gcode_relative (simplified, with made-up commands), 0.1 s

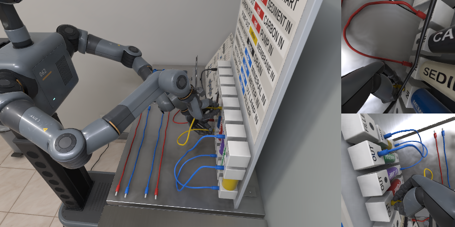R 752 -57 275, 79 53 -29, -14 -30 -94, 2, tips 13 38 122, 24 54 125, 6 59 127, -12 45 119. L 754 25 74, 83 -44 -34, 18 -36 91, 0, tips 11 -40 122, 25 -59 127, 6 -53 125, -13 -47 121. Base. Camera 663 -668 791, -10 74 -67, 99 10 -3

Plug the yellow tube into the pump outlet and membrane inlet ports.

T1 G91 G1 X0.0 Y0.0 Z0.0 A0.0 B0.0 C0.0 S0.0
T1 M100 (thumb) -2.0 -13.0 7.0
T1 M100 (index) 1.0 11.0 4.0
T1 M100 (middle) 0.0 7.0 2.0
T1 M100 (ring) -0.8 8.5 1.1
